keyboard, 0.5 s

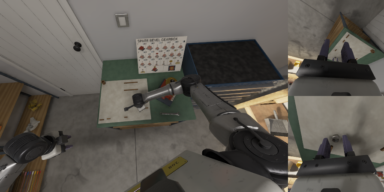R -37 768 209, 0 100 -1, -57 1 82, 37. L -386 531 -38, 0 100 0, -44 0 90, 36. Base. Head -28 68. Camera 1629, 0 93 37, 100 0 0

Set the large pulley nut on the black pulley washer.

R> a1 f15 s1
